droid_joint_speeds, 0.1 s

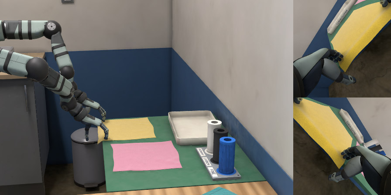R joints 81 21 59 86 32 43 -36, 558 -100 11, 8 -1 -100, 100 0 8, 68, tips 13 -2 105, 18 81 105, 3 77 106, -10 81 102. L joints 95 8 31 88 25 35 -10, 554 111 11, 8 0 -100, -100 -1 -8, 68, tips 13 2 104, 18 -80 105, 3 -77 105, -10 -81 102. Torso joints 805. Base. Camera 564 -1960 780, 11 95 -30, 99 -12 -1

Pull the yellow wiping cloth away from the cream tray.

[-0.02, -0.11, -0.60, 0.10, -1.05, 0.69, -0.27, 0.14, 0.000, 0.000, 0.000, 0.000, 0.000, 0.000, 0.000, 0.020, 0.002, 0.000, 0.000, 0.000, -0.20, -0.11, -0.19, 0.08, -0.25, 0.96, 0.04, 0.14, 0.000, 0.000, 0.000, 0.000, 0.000, 0.000, 0.001, -0.012, -0.010, 0.000, 0.000, 0.000, 0.000, 0.000, 0.000, 0.00]
